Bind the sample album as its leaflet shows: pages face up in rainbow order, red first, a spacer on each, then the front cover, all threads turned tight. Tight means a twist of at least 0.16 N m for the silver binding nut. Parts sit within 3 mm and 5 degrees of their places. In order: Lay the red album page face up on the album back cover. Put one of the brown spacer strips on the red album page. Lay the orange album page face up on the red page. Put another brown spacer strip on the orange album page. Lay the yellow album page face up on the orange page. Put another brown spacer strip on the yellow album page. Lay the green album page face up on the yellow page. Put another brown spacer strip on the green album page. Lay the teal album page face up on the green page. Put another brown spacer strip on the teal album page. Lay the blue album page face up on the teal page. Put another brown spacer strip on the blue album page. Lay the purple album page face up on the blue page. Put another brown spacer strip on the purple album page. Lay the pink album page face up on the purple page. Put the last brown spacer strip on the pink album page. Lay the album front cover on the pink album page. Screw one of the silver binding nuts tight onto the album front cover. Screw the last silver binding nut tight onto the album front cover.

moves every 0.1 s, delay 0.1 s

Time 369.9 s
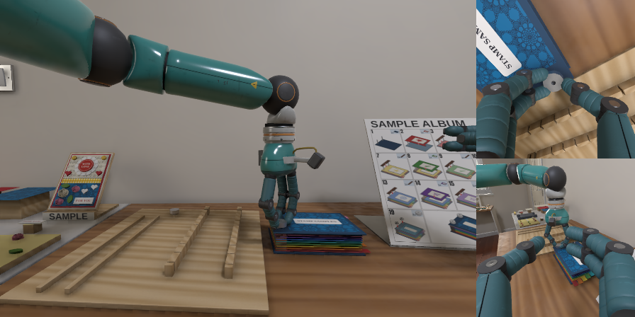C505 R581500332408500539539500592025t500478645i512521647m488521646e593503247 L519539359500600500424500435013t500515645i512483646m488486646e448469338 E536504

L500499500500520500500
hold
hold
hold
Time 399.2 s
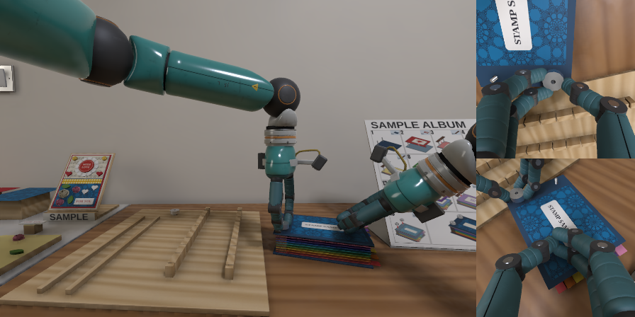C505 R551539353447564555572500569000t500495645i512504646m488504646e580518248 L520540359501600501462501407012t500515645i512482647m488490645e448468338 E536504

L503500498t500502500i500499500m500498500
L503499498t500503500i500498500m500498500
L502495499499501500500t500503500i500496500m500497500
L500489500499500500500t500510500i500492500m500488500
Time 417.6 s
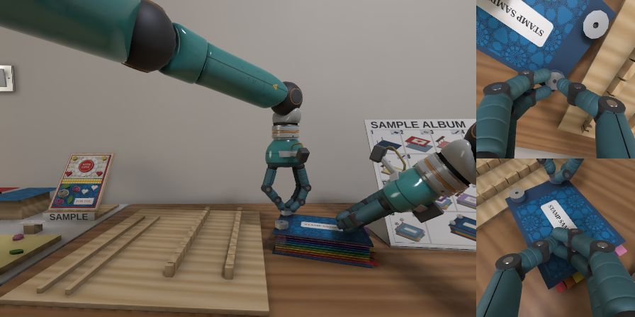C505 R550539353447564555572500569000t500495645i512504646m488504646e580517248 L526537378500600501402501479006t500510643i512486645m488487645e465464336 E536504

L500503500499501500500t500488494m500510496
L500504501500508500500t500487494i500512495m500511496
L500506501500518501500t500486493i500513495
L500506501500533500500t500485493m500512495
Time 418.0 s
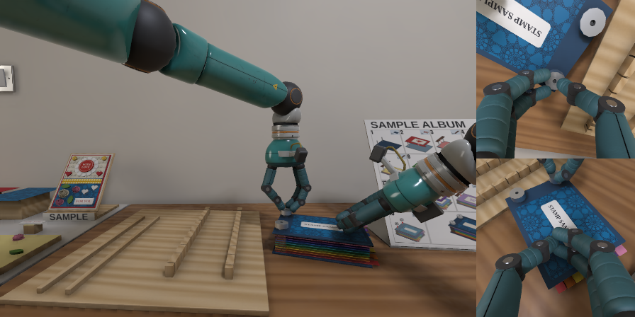C505 R550539353447564555572500569000t500495645i512504646m488504646e580517248 L526537378500600500401500487006t500510643i512486645m488488645e465464336 E536504

L499506501500547500500
L499506501500554500500t500484492i500514494m500513495e502503501
L500506502500555500500t500483491i500515494m500514494
L500506502501555500500
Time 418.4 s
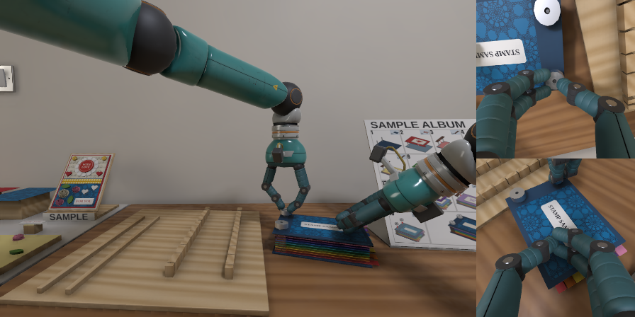C505 R550539353447564555572500569000t500495645i512504646m488504646e580517248 L526537378500600500416500554006t500510643i512486645m488487645e465465336 E536504

L500506502501555500500t500482490i500516493m500515493
L500506502501555500500
L500506502501555500500t500480489i500518492m500516493
L500506501501555500500t500479488m500517492
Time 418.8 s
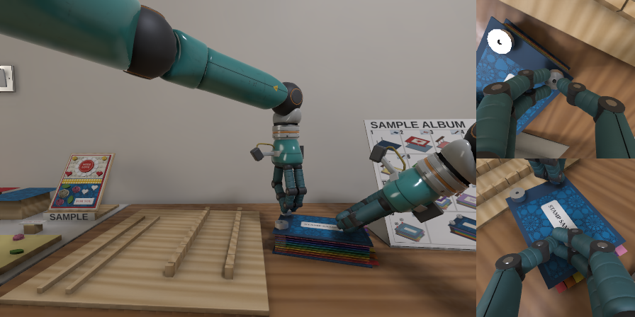C505 R550539353447564555572500569000t500495645i512504646m488504646e580517248 L527537378501600500482500598006t500510643i512486645m488487645e465466337 E536504

L500506501501555501500
L500506501501555501500
L500506501501555500500
L500506501501555500500
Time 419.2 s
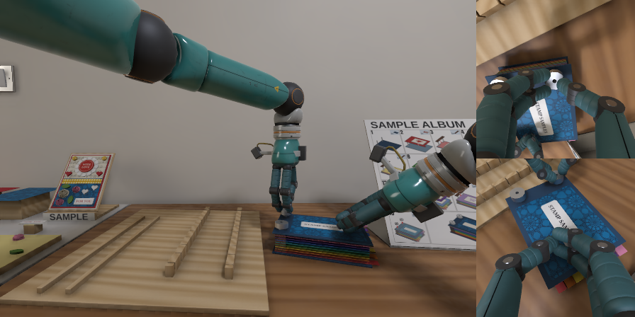C505 R550539353447564555572500569000t500495645i512504646m488504646e580517248 L527537378500600500559500580006t500510643i512486645m488487645e466468337 E536504

L500506501501555500500
L500506501500555500500
L500506501500555500500e499501499
L500506501501555499500
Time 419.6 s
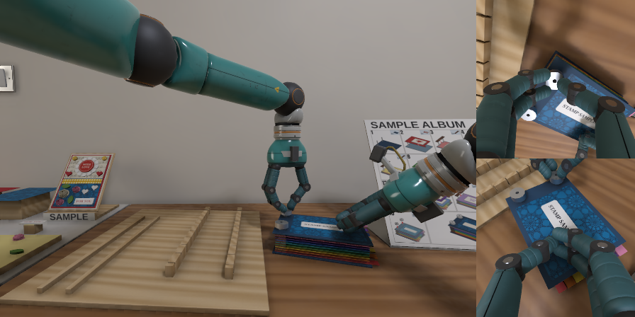C505 R550539353447564555572500569000t500495645i512504646m488504646e580517248 L527537378500600500600500501006t500510643i512486645m488488645e466469337 E536504

L500506501501555499500
L499506501501555500500
L499506501500556500500
L499506501500556500500
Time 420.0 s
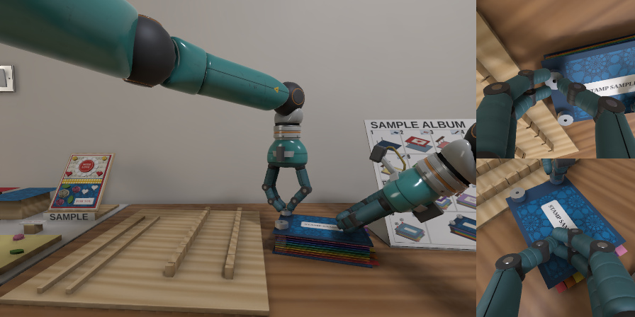C505 R550539353447564555572500569000t500495645i512504646m488504646e580517248 L527537378500600500576500435006t500510643i512486645m488488645e465469337 E536504

L499506500500555500500
L499506500500555500500
L499506501500555500500
L499506501500555499500
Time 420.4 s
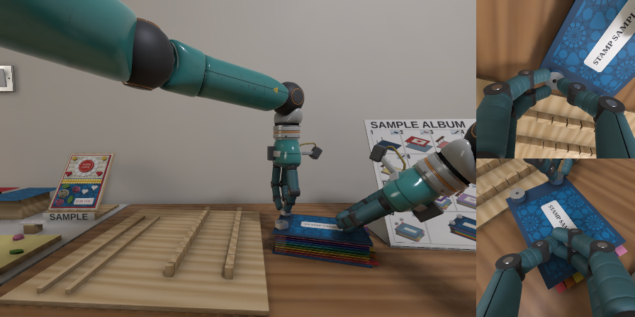C505 R550539353447564555572500569000t500495645i512504646m488504646e580517248 L527537377500600500493500400006t500510643i512486645m488488645e464470337 E536504

L498506501500554500500
L499506501500546500500
L499506501500535500500
L499506500500520500500
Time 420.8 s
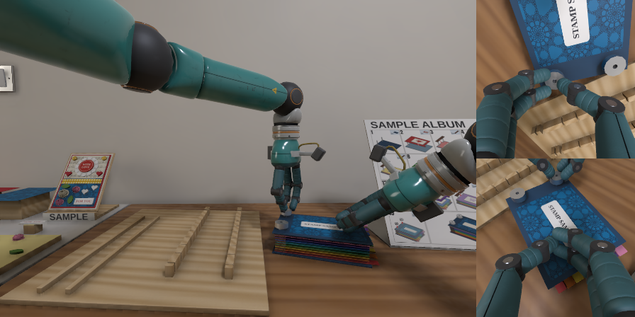C505 R550539353447564555572500569000t500495645i512504646m488504646e580517248 L527537378500600500437500423006t500510643i512486645m488488645e464471337 E536504

L499506500500508500500
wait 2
L499503501i500519491
L499501500t500487493i500512495m500511495
L499500500t500503500i500500499m500498500
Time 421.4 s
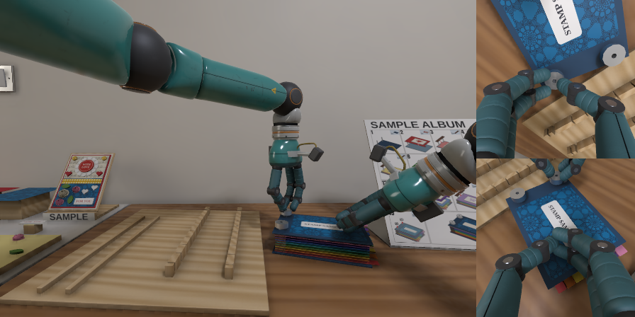C505 R550539353447564555572500569000t500495645i512504646m488503646e580517248 L527537378500600500428501431006t500510643i512486646m488487645e463471337 E536504

L499500500500499500500t500514503i500491501m500489502
L500498500500492500500t500517503i500489501m500487502e501495500
L501497500499483500500t500515502i500489501
L501497500499471500500t500506500i500495500m500496500
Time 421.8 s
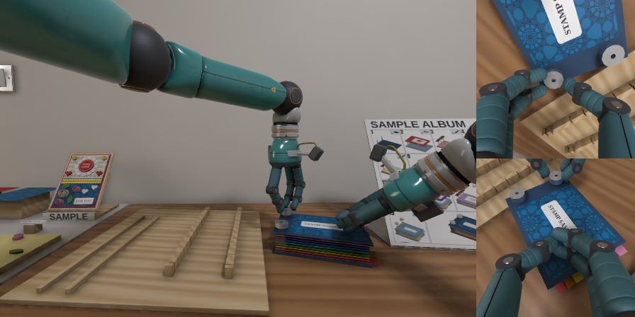C505 R550539353447564555572500569000t500495645i512504646m488503645e580517248 L526537377500600500431500427024t500521645i512480646m488479646e463470337 E536504

L501499500500461501500t500501500i500499500
L501499500500452501500t500499500
L501500500499445500500
L501501501499443500500
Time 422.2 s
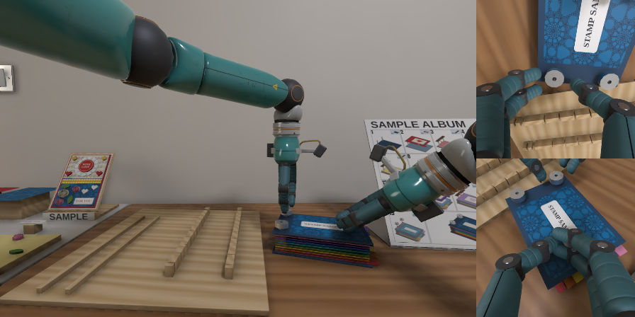C505 R550539353447564555572500569000t500495645i512504646m488503645e580517248 L527536377500600500481500402034t500526645i512475646m488476646e464469337 E536504

L501501501500442500500
L502500500500442500500
L501500501499443500500e502495499
L501501501499443500500
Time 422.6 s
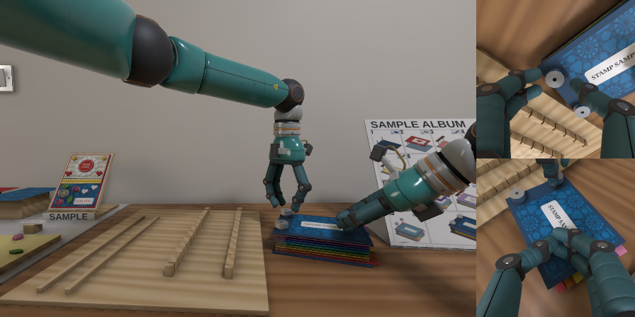C505 R550539353447564555572500569000t500495645i512504646m488503645e580517248 L527536377500600500570500429033t500526645i512475646m488476646e465468337 E536504

L501501501500442501500
L500501501499442501500
L500500501499442500500
L500500501500443500500
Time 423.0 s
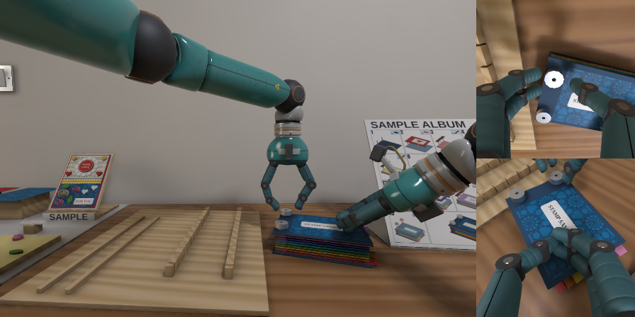C505 R550539353447564555572500569000t500495645i512504646m488503645e580517248 L527536378500600500600500498033t500526645i512475646m488476646e465468337 E536504

L500500501500443500500
L499501501499442500500
L499501501499442501500
L499500501499443501500
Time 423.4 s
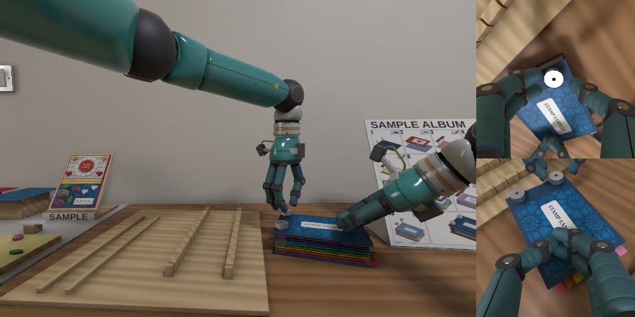C505 R550539353447564555572500569000t500495645i512504646m488503645e580517248 L527536378500600500567500575033t500526645i512475646m488476646e465467337 E536504

L500500500499443500500e502494500
L499500501500442500500
L500500500500442500500
L499501500499443500500
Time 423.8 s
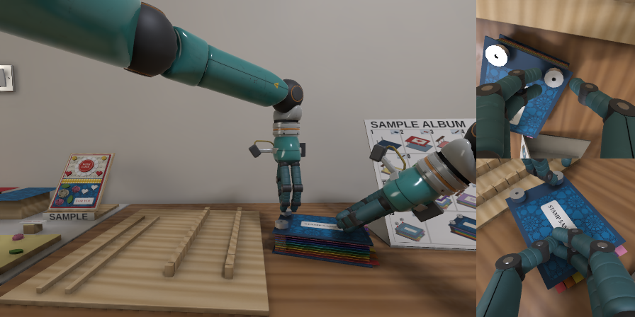C505 R550539353447564555572500569000t500495645i512504646m488503645e580517248 L527536378500600500486500599033t500526645i512475646m488476646e466465336 E536504

L499501500499443500500
L500500500499442500500
L500500499499443501500
L500502499499449501500
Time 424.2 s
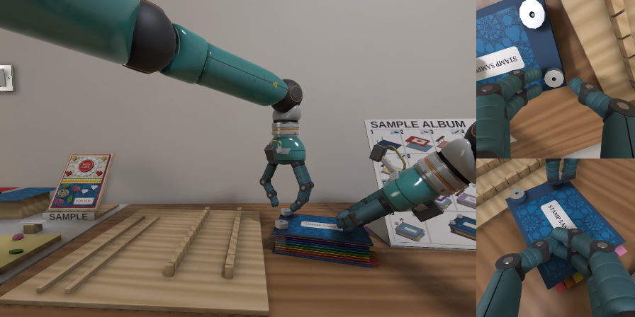C505 R550539353447564555572500569000t500495645i512504646m488503645e580517248 L526536378500600500415500553033t500526645i512475646m488476646e465464336 E536504

L501504499500456500500
L500505500500466500500
L500505500500477500500
L500504500500488500500
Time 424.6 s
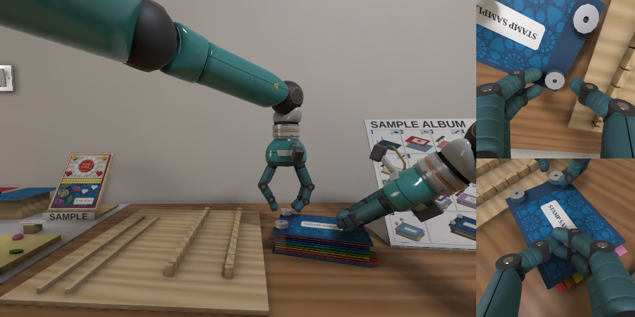C505 R550539353447564555572500569000t500495645i512504646m488503645e580517248 L526537378500600500401500489033t500526645i512475646m488476646e466463336 E536504

hold
Rm500501500
hold
Lt500496500i500503500m500504500
Rm500500501 Lt500495500i500504500m500505500
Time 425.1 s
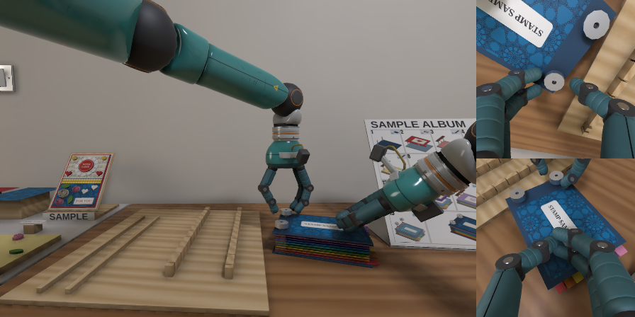C505 R550539353447564555572500570000t500495645i512504646m488504645e580517248 L526538378500600500402500479033t500526645i512475646m488476646e466464336 E536504

Lt500495500i500504500
Lt500495500i500504500m500505500
Lt500495500i500504500m500505500
Lt500495500i500504500m500505500
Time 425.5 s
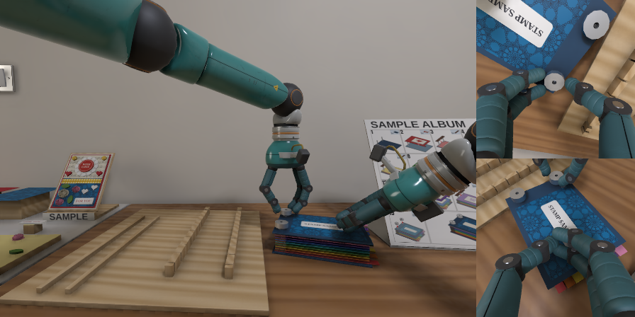C505 R550539353447564555572500569000t500495645i512504646m488503645e580517248 L526538378500600500402500479021t500519645i512480646m488482646e466464336 E536504

Lt500501500i500504500m500505500
Lt500501500i500504500m500499500
Lt500493498i500503499m500505498
Lt500481492i500510496m500513495
Lt500473487i500517493m500520492
Lt500479490i500514494m500516493
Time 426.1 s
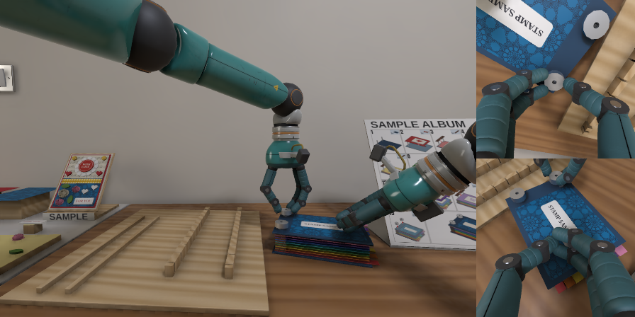C505 R550539353447564555572500569000t500495645i512504646m488503646e580517248 L526538378500600500402500479015t500516645i512484646m488484646e465463336 E536504

Rt500501499 Lt500487495i500511496m500512496
Li500510496m500511495
L500504500499501500500t500487494i500511496m500512495
Rt500502499 L500505500499508500500t500486493
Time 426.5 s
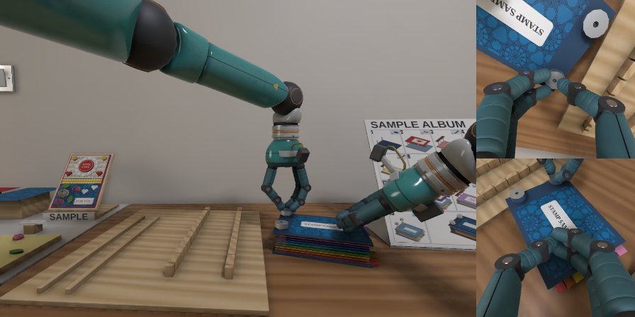C505 R550539353447564555572500569000t500495645i512504646m488503646e580517248 L526537378500600500402500479006t500510643i512486645m488488646e466463336 E536504

L500507500500517500500i500512495m500513494
L500507500500533500500t500485492i500513495m500514494
L500507501500548500500
L500507501500554500500t500483491i500514494m500515493
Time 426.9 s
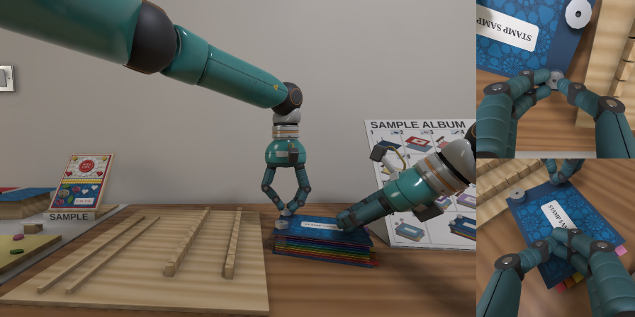C505 R550539353447564556572500569000t500495645i512504646m488503646e580517248 L526537378500600500401500515006t500510643i512486645m488488646e466464336 E536504

L500507501501555500500e501503501
L500507501501555500500t500482490i500515493m500516492
L500507501500555500500
L500507501500555501500t500480489i500517493m500518492
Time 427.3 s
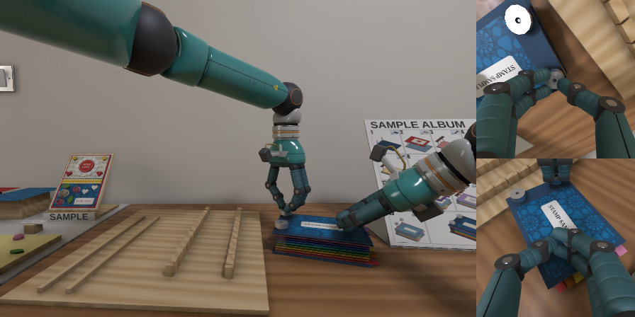C505 R550539353447564556572500569000t500495645i512504646m488503646e580517248 L527537378501600500444500583006t500510643i512486645m488487646e466465337 E536504

L500507501501555501500
L500507501501555500500
L499507502500555500500t500478488i500519492m500520491
L499507502500555500500
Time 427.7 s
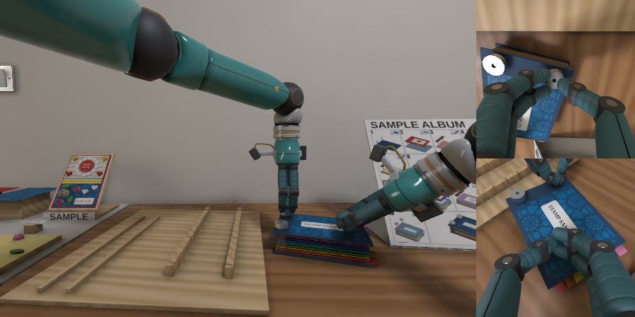C505 R550538353447564556572500569000t500495645i512504646m488503646e580517248 L527537378500600500522500597006t500510643i512486645m488487646e466467337 E536504

L500507501501555500500
L500507501501555500500
Rt500503500m500499500 L500507502501555500500
L499507502501555500500
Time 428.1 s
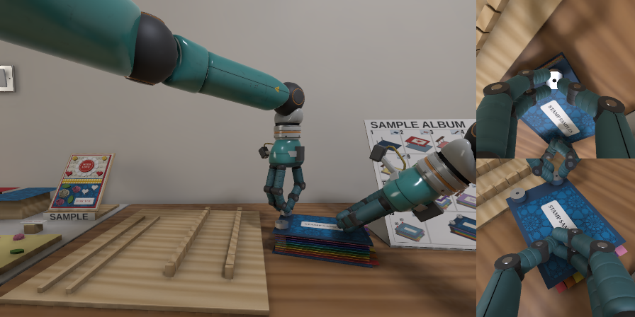C505 R550538353447564556572500569000t500495645i512504646m488503646e580517248 L527537378500600500587500550006t500510643i512486645m488487646e466468337 E536504

Rt500503499 L499507501501555500500e498500500
Rt500502499m500499500 L499507502501555500500
Ri500498500 L500507502500555500500
L500507501500555499500
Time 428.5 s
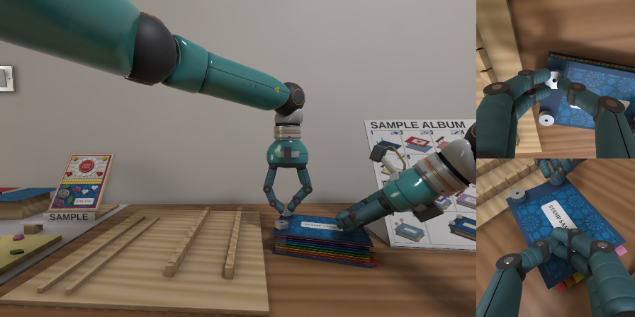C505 R550539353447564556572500569000t500495645i512504646m488504646e580517248 L527537378500600500596500471006t500510643i512486645m488487646e465468337 E536504

L500507501501555499500
L500507501501555500500
L500506501500555500500
L499507501500556500500
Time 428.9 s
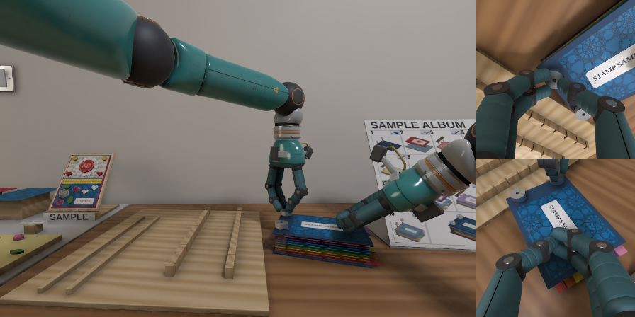C505 R550539353447564556572500569000t500495645i512504647m488503646e580517248 L527537377500600500544501410006t500510643i512486645m488488646e465469337 E536504

L499507501500556500500
L499506501500555500500
L499506501500554500500
L499506501500546500500
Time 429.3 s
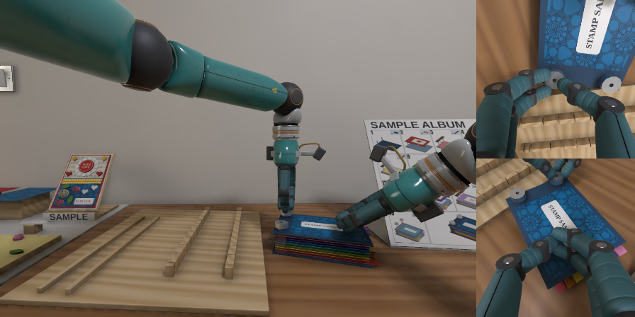C505 R550539353447564555572500569000t500495645i512504647m488503646e580517248 L527537378500600500464500407006t500510643i512486645m488488646e464471337 E536504

L499506500500535500500
L499506500500520500500
L500506500500508500500
Rt500501499m500501500
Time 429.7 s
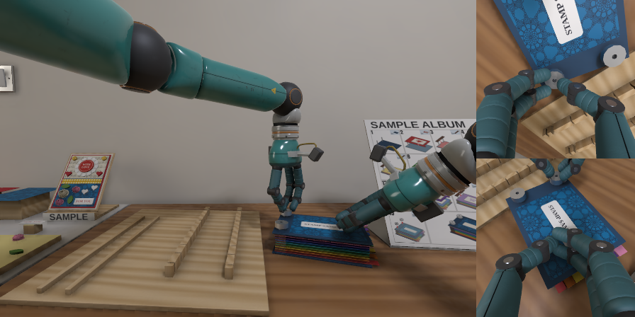C505 R550539353447564555572500569000t500495645i512504647m488503646e580517248 L527537378501600500428501430006t500510643i512486646m488487646e463471337 E536504

hold
Rt500502499
Rt500503499i500498499m500499500
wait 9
L499503500t500479488i500518492m500519491
L499501500t500489494i500510496m500510495
L500500500t500505500i500497499m500496499
L500500500500498500500t500515502i500490501m500489501
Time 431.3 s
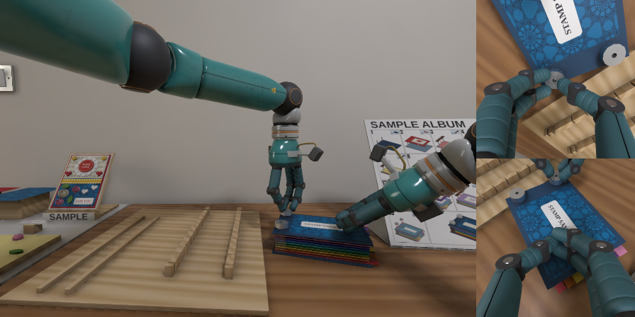C505 R550539353447564555572500569000t500495645i512504647m488503645e580517248 L526537378500600500428501431006t500510643i512486646m488487646e463471337 E536504

Rt500502499m500500501 L500498500500492500500t500517503i500488502m500487502
L501497500499483500500t500512502i500491501m500491501
L501498500499471500500t500504500i500497500e503495500
Rt500502499m500501500 L501499500500461501500m500499500
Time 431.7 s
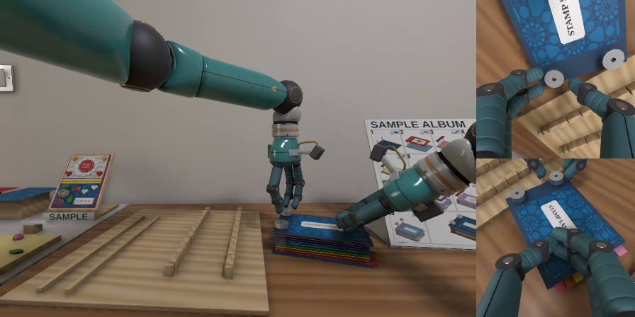C505 R550539353447564555572500569000t500495645i512504647m488503646e580517248 L527536377500600500438500422032t500525645i512476647m488476647e463471337 E536504

L501499500500452501500t500499500
L501501500499446500500
Rm500500501 L501501500499443500500
L501501500500443500500
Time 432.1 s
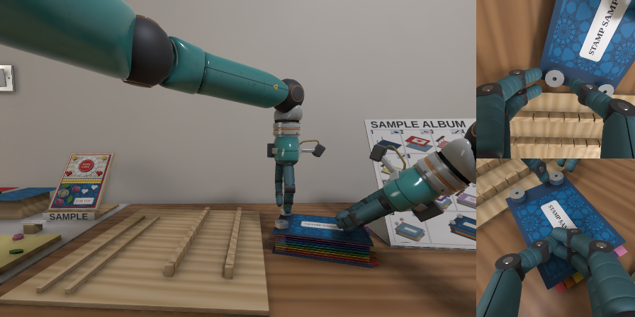C505 R550539353447564555572500569000t500495645i512504647m488503645e580517248 L527536377500600500513500401033t500525645i512476646m488475647e464469337 E536504

L501500500500443500500
L501501501499442500500
L501501502499442500500
L501501501499443501500e503494498
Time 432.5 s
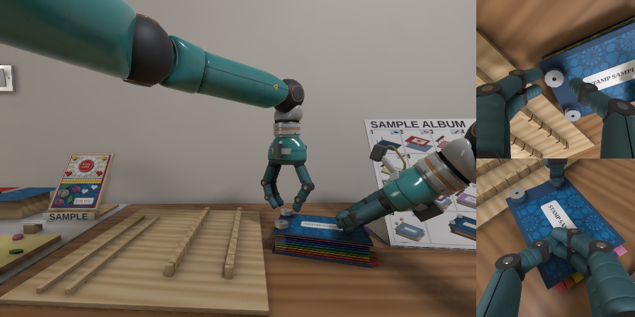C505 R550539353447564555572500569000t500495645i512504647m488503646e580517248 L527536377500600500578500437033t500525645i512476646m488475647e464469337 E536504

L500500501500443501500
Rm500501500 L500500502500442500500
L499501501499442500500
L500500501499443500500
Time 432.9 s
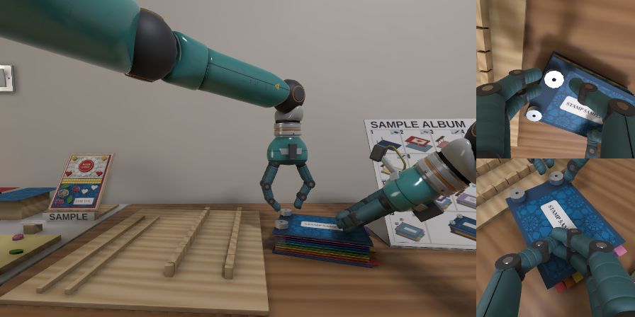C505 R550539353447564555572500569000t500495645i512504647m488503645e580517248 L527536378500600500595500530033t500525645i512476646m488475647e465467337 E536504

L500500501500443500500
Rm500500501 L500500501500443501500
L499500501499443501500
L500501500499442500500
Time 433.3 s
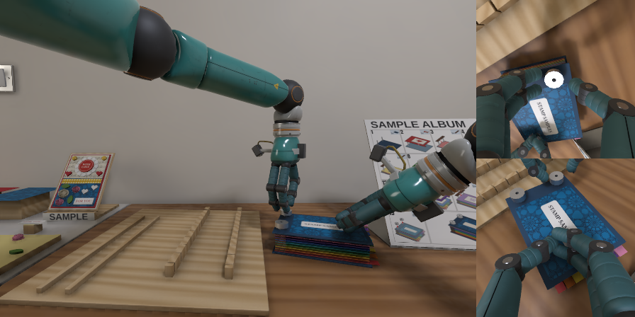C505 R550539353447564555572500569000t500495645i512504647m488503645e580517248 L527536378500600500549500587033t500525645i512476646m488475647e466466336 E536504

L499501500499442500500
L499500500499442500500
L499500500500443500500
L499501500500443500500e500494500
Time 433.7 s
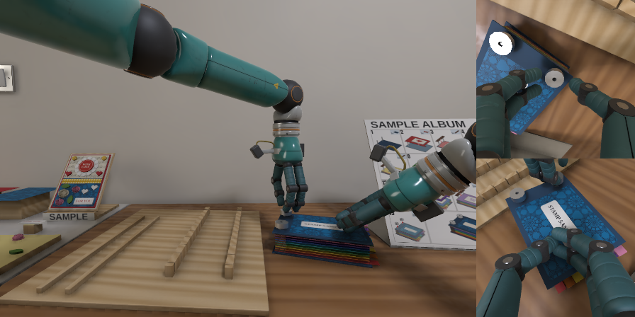C505 R550539353447564555572500569000t500495645i512504647m488503646e580517248 L527536378500600500465500594033t500525645i512476646m488475647e465466336 E536504

L500501500499442500500
L501500500499443500500
L500502499499449501500
Rm500501500 L500504499499456500500
